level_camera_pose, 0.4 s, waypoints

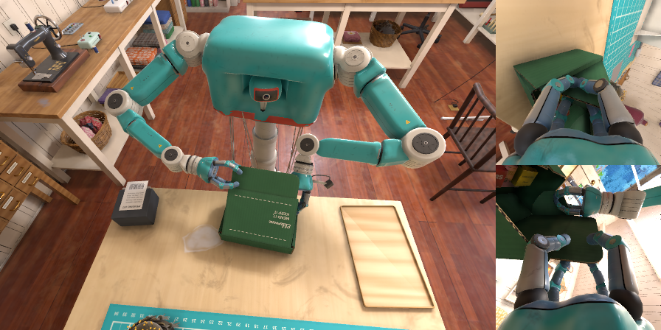R -44 592 379, 95 6 -29, 10 -99 11, 36, tips 0 -25 123, 25 0 123, 0 25 123, -25 0 123. L 133 680 306, -19 66 -72, 62 -49 -61, 0, tips 0 6 123, 6 0 122, 0 -8 123, -8 0 122. Base. Camera 1683, -2 81 58, 100 2 0
R489648345595506471510401511036t500500500i500500500m500500500r500500500 L533670326481566428562451439000t500500500i500500500m500500500r500500500 B500500500

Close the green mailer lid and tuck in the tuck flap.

R489648345595506471510401511027t500505500i494500500m500495500r506500500 L533671326482569429562452438000t500473478i462502452m500538463r537502464
